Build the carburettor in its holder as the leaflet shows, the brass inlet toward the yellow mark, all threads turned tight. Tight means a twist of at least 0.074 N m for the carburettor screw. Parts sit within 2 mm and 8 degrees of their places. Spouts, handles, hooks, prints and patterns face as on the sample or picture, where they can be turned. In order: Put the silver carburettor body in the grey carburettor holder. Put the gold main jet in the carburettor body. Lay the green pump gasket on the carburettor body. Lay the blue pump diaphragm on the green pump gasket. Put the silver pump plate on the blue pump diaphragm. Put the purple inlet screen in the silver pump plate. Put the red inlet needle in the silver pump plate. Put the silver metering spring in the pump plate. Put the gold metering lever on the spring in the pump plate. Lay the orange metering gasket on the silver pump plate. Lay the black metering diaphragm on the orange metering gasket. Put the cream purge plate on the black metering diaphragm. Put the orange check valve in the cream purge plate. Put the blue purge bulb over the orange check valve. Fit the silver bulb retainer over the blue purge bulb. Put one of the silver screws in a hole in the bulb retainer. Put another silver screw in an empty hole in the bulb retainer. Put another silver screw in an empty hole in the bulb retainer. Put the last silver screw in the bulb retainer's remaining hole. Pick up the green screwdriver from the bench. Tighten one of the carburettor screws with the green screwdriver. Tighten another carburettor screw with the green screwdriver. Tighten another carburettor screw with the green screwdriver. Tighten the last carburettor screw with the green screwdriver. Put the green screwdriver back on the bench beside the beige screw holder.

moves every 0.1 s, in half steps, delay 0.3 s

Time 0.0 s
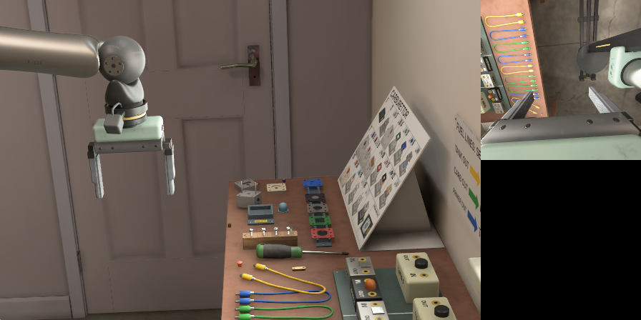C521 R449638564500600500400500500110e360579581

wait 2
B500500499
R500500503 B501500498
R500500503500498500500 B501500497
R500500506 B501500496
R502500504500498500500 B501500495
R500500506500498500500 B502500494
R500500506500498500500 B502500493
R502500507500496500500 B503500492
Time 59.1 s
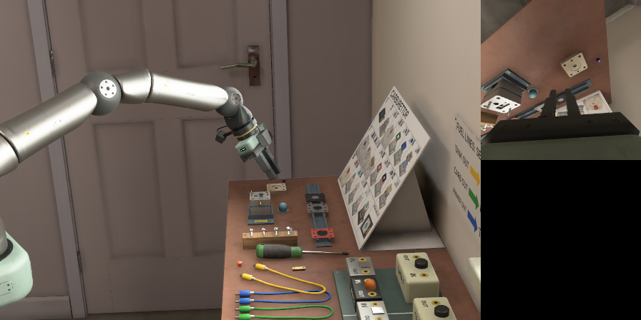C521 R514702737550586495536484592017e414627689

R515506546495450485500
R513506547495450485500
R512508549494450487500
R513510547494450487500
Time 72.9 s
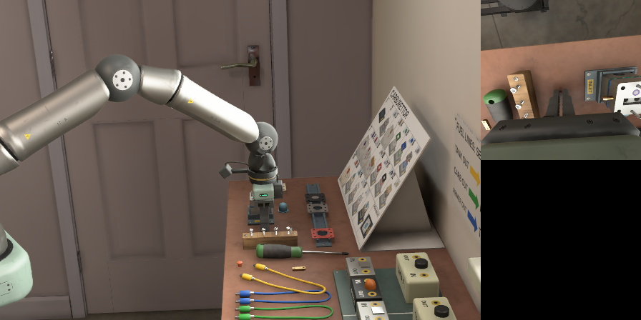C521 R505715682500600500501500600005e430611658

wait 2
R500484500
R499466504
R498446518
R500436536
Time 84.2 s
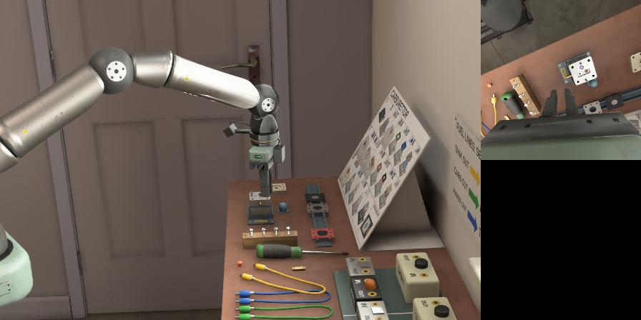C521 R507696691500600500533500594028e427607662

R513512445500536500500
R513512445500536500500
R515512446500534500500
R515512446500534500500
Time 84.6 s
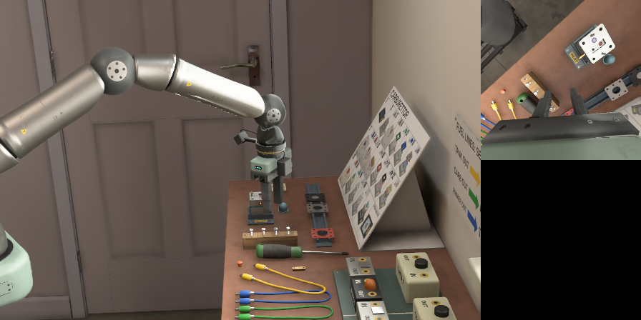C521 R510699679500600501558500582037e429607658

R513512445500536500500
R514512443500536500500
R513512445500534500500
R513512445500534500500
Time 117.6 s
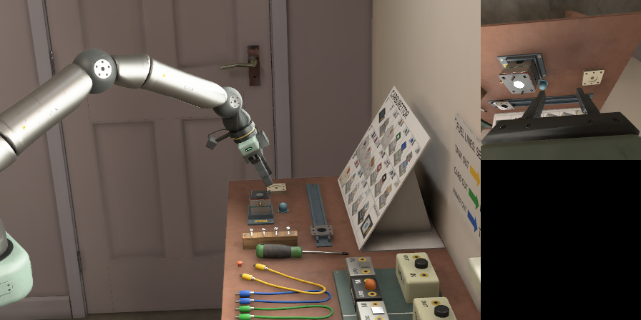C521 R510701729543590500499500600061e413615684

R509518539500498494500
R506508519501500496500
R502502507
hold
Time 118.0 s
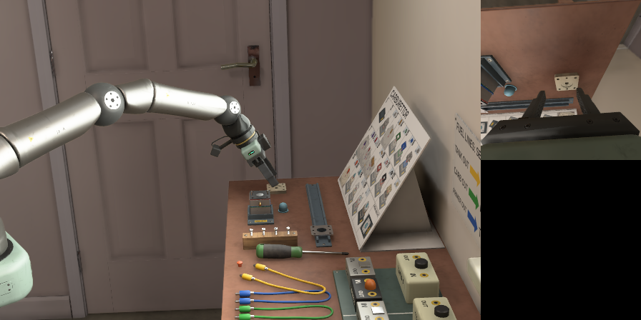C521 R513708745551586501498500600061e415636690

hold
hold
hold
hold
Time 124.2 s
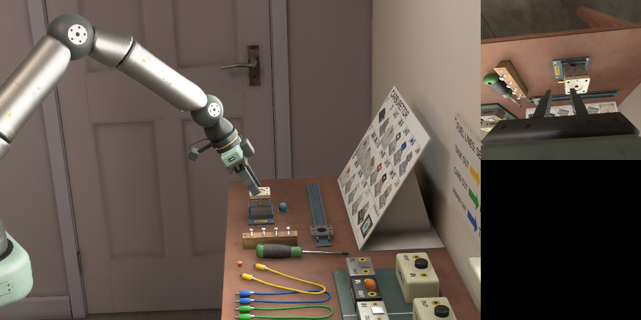C521 R501695699546589500501500600035e405590672

R480518408499500525500
R481520406499500525500
R481520406500500523500
R479518405500500523500
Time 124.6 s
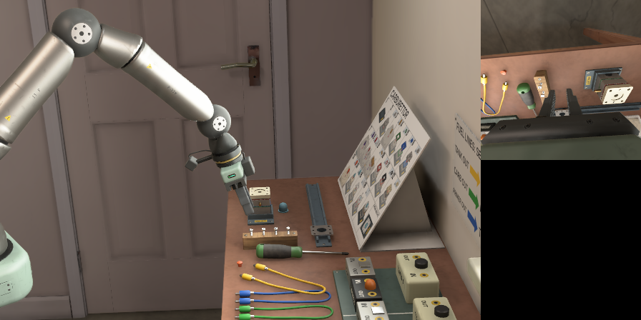C521 R496700675528596500500500600021e412585656

R480518408500500523500
R482520415501500522500
R487524440501500515500
R494526470499500508500
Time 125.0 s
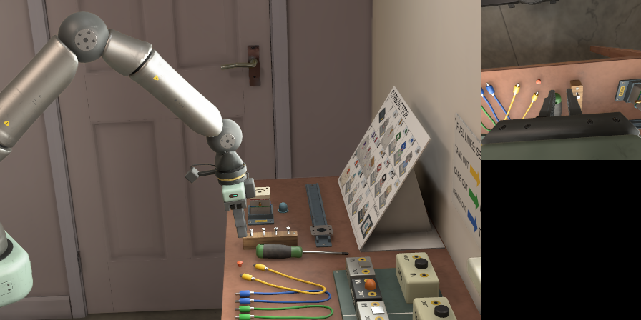C521 R491704654510600500500500600021e419585643

R498516489
hold
R500500500
hold
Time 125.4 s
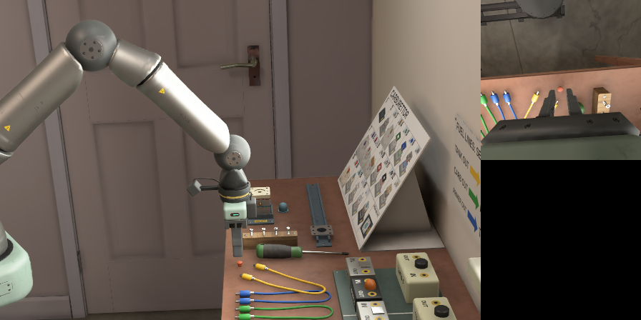C521 R489709643500600500500500600021e423588635

hold
hold
hold
hold
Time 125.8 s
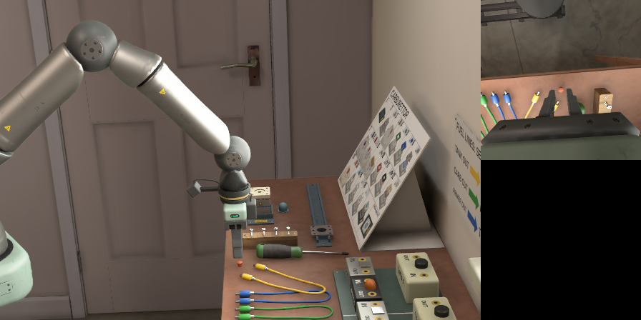C521 R489709643500600500500500600021e424588635

hold
R503514499
R504526499
R504526501
R502518501
R500510500
hold
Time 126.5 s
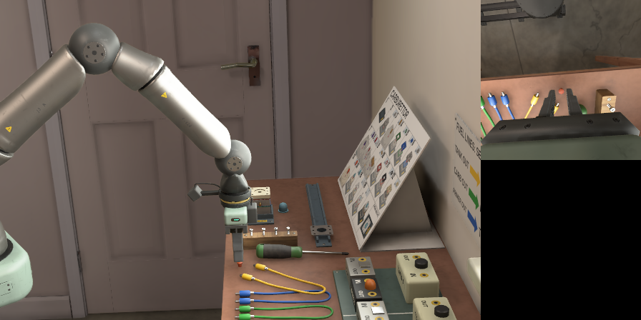C521 R489712643500600500500500600021e425590635

hold
hold
R500500500502500501488
hold
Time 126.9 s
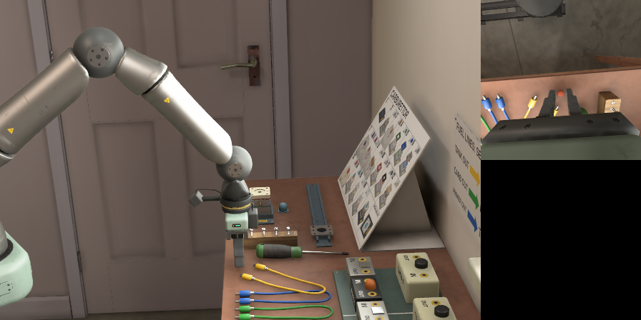C521 R489715643500600500500500600021e426591635

hold
R500500500500500500497
hold
hold
R501482503
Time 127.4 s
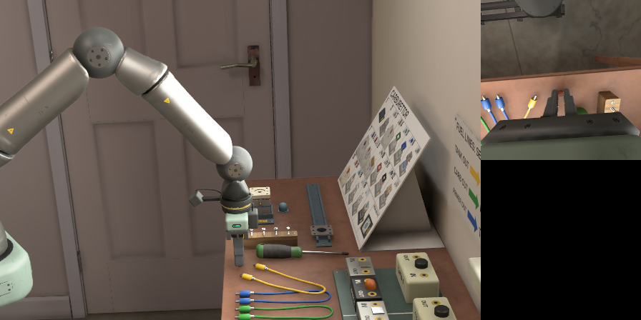C521 R489715643500600501500499600010e427591635

R502462507
R506448530
R511448557
R514460579
R517476589
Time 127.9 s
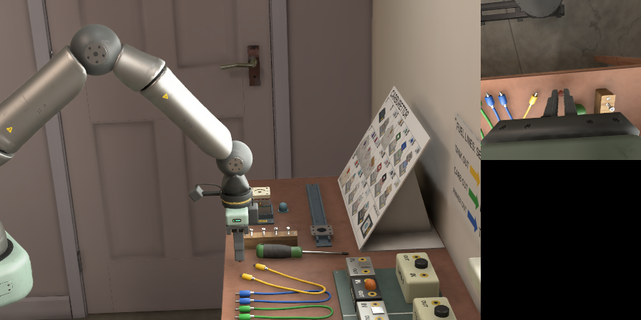C521 R490710643500600501500499600010e425589635

R519484594
R521484597
R519482596
R519484596
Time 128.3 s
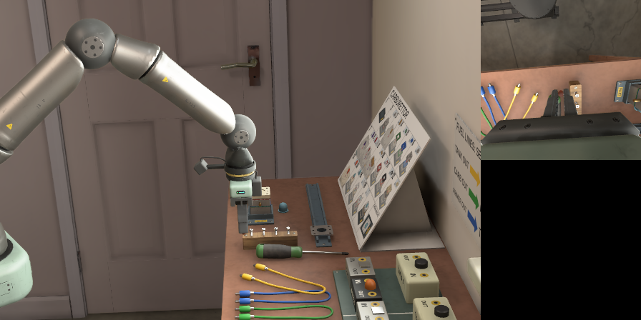C521 R493701659500600501500499600010e422589642

R519484596
R519484594
R518484592
R518484587
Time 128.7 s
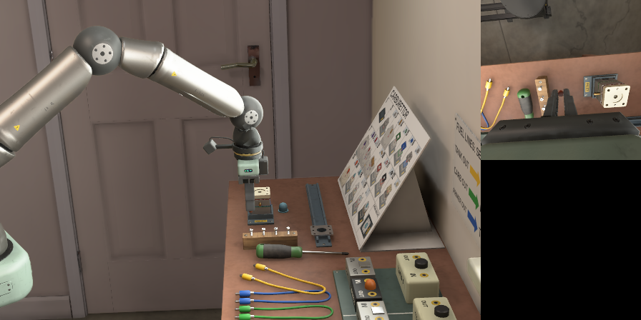C521 R497698681500600501500500600010e423595653

R514488569
R509492546
R505496521
hold
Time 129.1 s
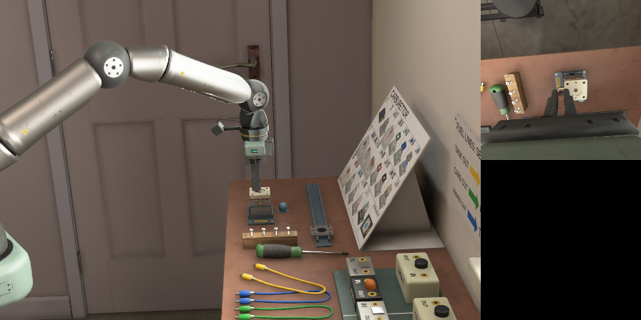C521 R501694699500600500500500600010e425605662

hold
hold
hold
hold
R500514500
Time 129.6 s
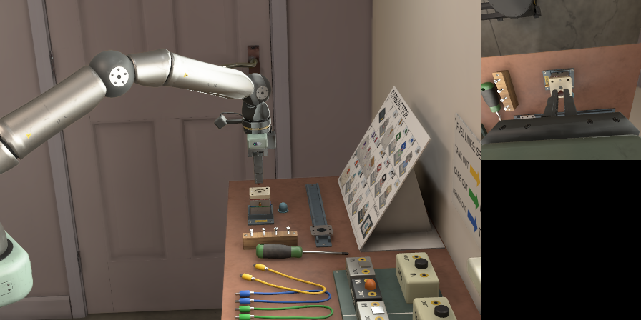C521 R502693708500600501500499600010e426610665

R502528501
R502530501
R500522500
R498516499
R500514500
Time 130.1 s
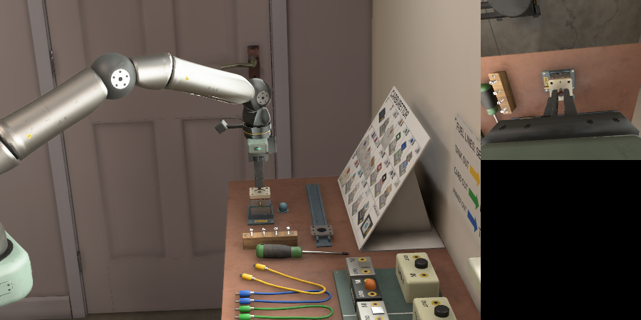C521 R503697708500600501500499600010e427611665

hold
hold
R500506500
R500502500
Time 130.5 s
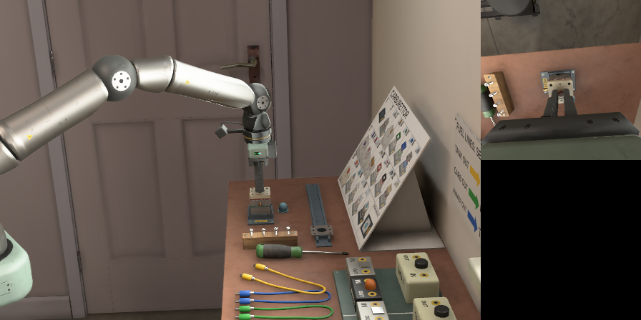C521 R503699708500600501500499600010e427612666

R500500500
hold
hold
R500500500498500499509
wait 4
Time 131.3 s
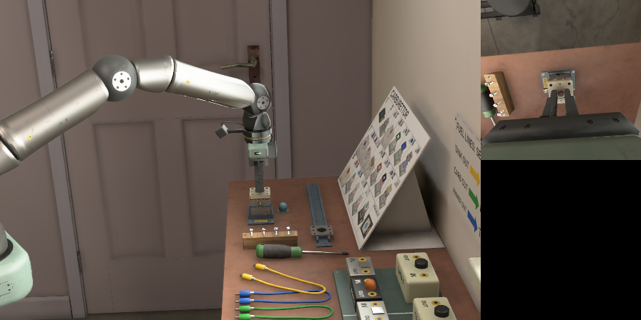C521 R503699708500600501500499600013e427613666

hold
R500494500
R500488500
R500490500
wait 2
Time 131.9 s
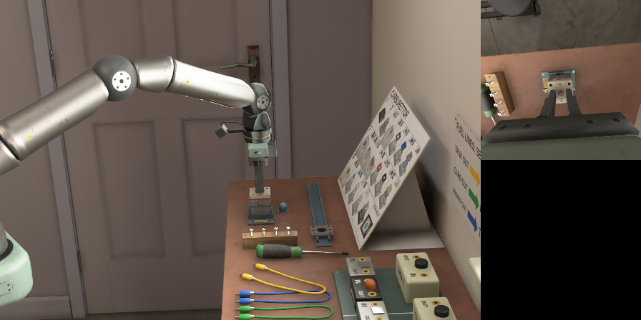C521 R503698708500600500500500600019e427612666

R500500500502500501481
hold
hold
hold
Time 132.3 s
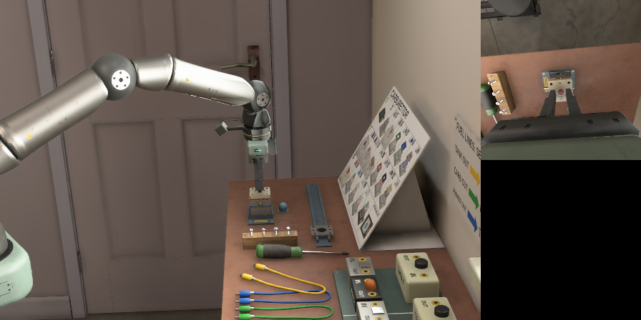C521 R503697708500600500500500600019e427612666

hold
hold
R500510500
R500520500
R500526500
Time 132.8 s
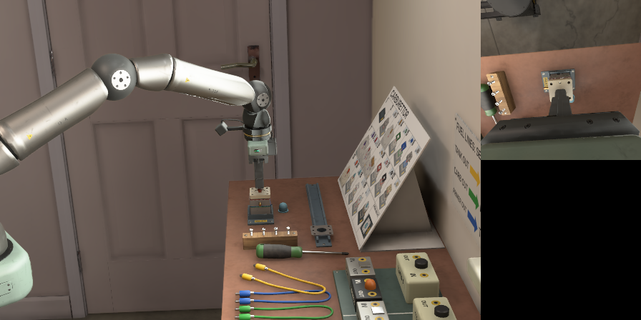C521 R503697708500600501500499600000e427612666

R498532499
R498532499
hold
hold
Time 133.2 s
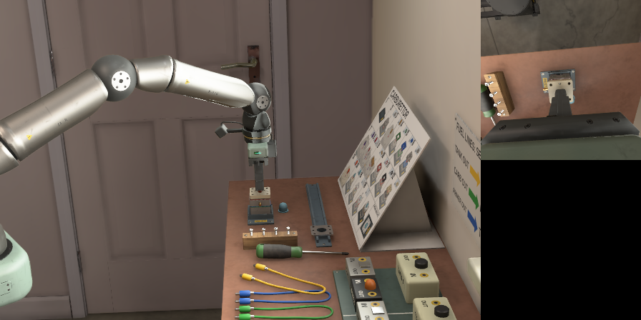C521 R503699708500600501500499600000e427612666

R500512500
R504492501497502501500
R522472510498514493500
R542460519498524487532
R553474523497528484500
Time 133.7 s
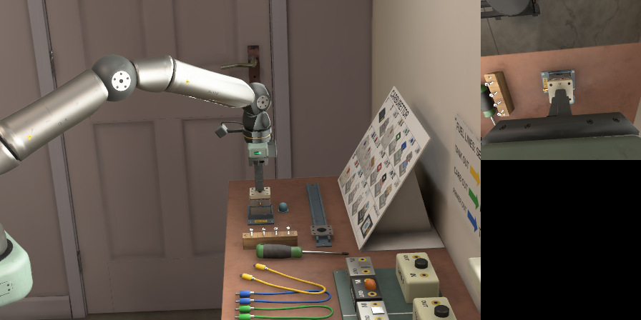C521 R503699708500600501501499600000e427612666

R553496523498528482500
R538536518498520487500
R522570510499512491500
R511574504
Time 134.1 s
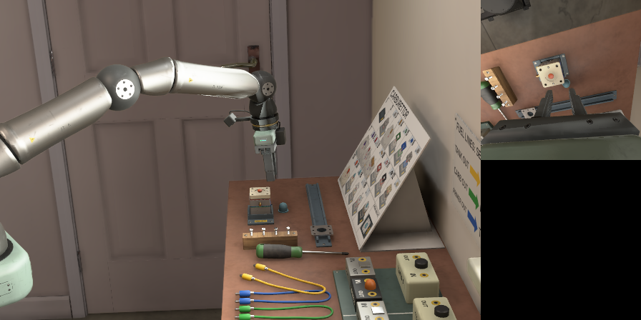C521 R512693712510600498519500598032e428618669

R502550501
R501526498
hold
R500500500
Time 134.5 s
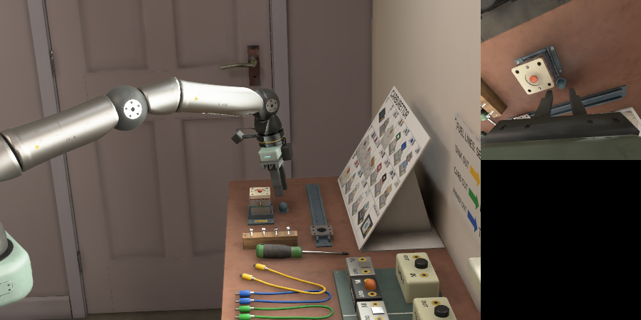C521 R516705714515599496526500596032e430631671

hold
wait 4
R502510501499500497500
R504520501
R503528503
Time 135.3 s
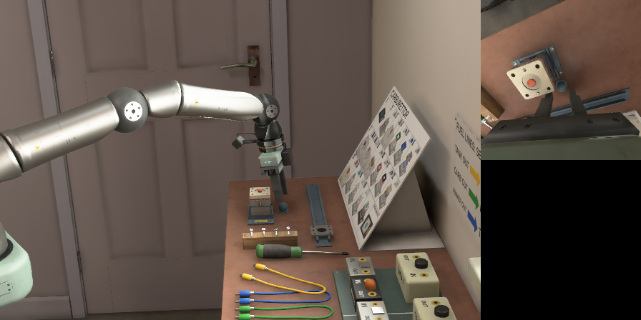C521 R516707714515599496526499596032e430632672

R502530501
R500522500
R500514500
hold
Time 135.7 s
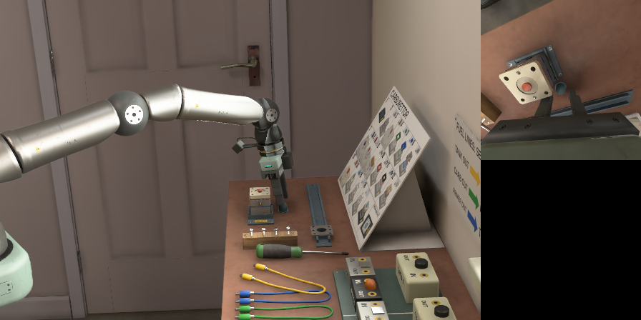C521 R517711714516599496526500597032e431635672

hold
R500500500
hold
R500500500500500500487
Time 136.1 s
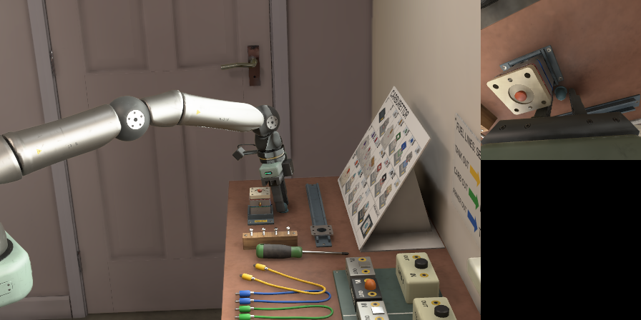C521 R517715714516599496526500596032e431637672

hold
hold
hold
hold
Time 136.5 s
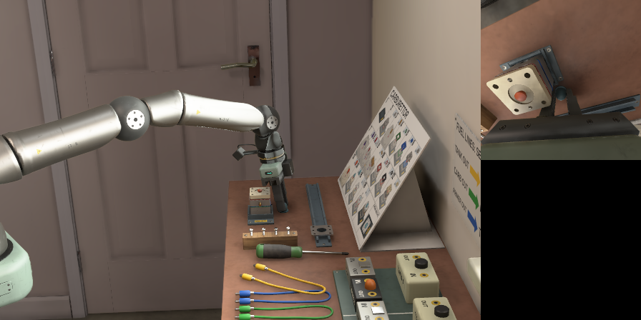C521 R517715714516599496526500596020e431637672

hold
R500484500
R500464500
R500442500
R498424499
R484418492
R467426484
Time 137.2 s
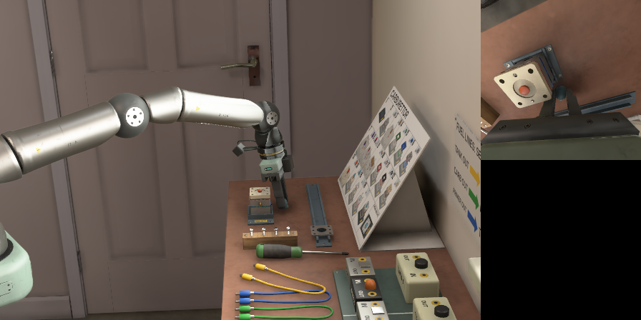C521 R517711714516599496526500596020e431635672

R447448477
R434476472
R449500477
R472516488
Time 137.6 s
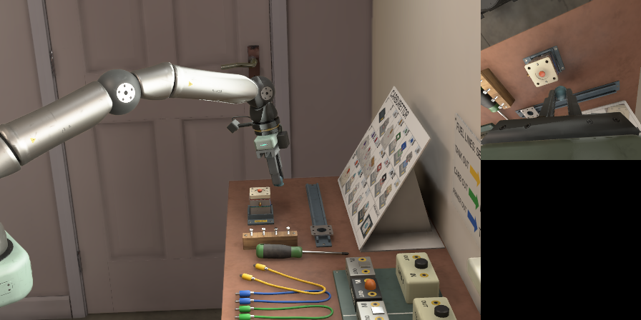C521 R513694712516599496526499597020e427619671

R491516495
hold
hold
hold
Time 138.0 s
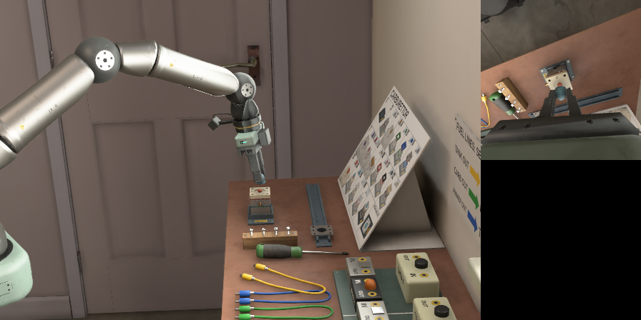C521 R503693708516599496526499597020e419603670

hold
hold
R500514500
R500524500
R500524500
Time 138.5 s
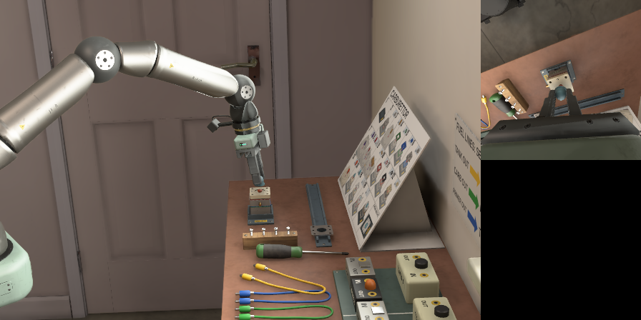C521 R503693708516599496526500597020e419603670

R500516500
R500510500
hold
hold
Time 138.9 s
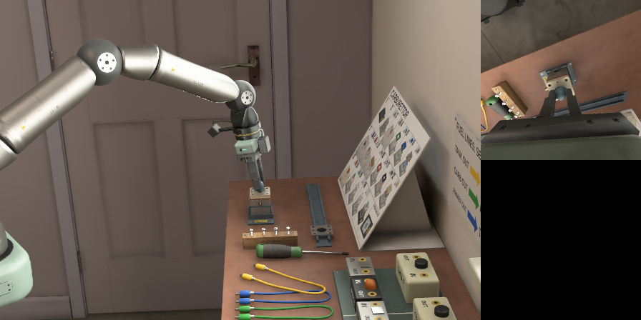C521 R503697708516599496526500597020e419605670

R500500500500500500510
hold
hold
hold
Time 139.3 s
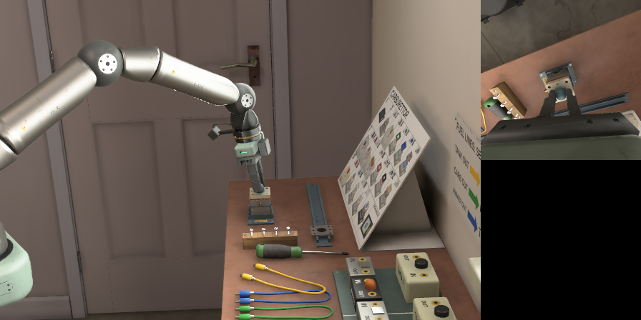C521 R503698708516599496526500596020e420605671

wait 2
R500482500
R503466497
R519456481501496498500
R539460463499492497529
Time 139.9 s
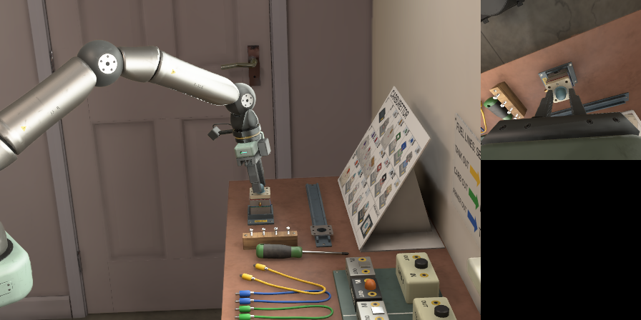C521 R503698708516599496526500596030e420605671

R556486450498488499500
R563518442500486500500
R567532437500484500500
R567532439501484498500
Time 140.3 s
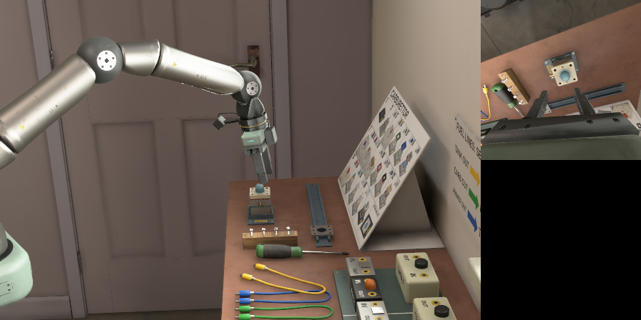C521 R509689702518598496522500598059e420602667

R567532439501484498500
R567532439501486498500
R561536443501486498500
R554542451501488498500
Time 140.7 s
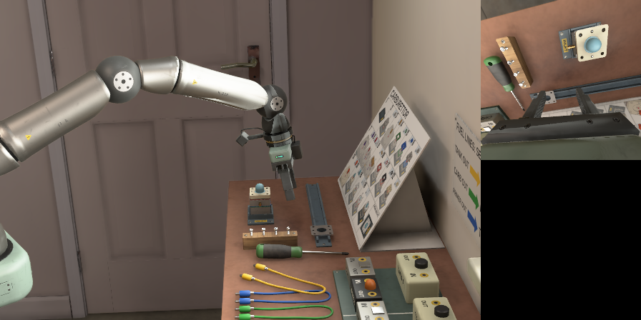C521 R523696688518598498510500599059e430612659

R534542470500492500500
R515536488
R503520499
hold
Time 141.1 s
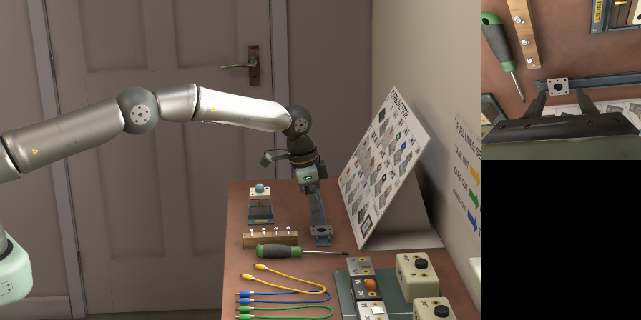C521 R536704677518598501500499600059e440627651

hold
hold
hold
hold
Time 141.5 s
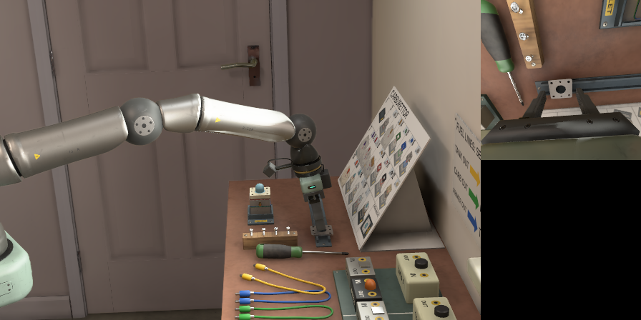C521 R537708676518598501500499600059e441632650

hold
R502510501
R504520499
R504520499500502500500
R503516499
R502512501
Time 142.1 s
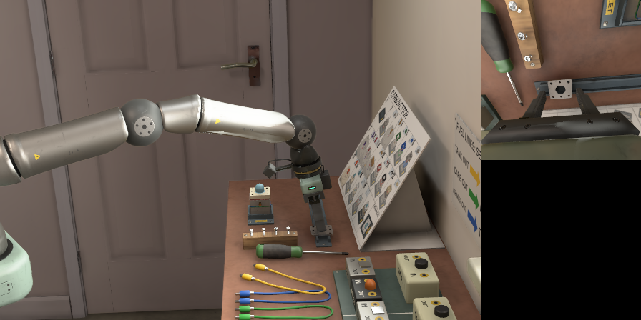C521 R537709676519598501500499600059e441633650

R502512501
hold
hold
hold
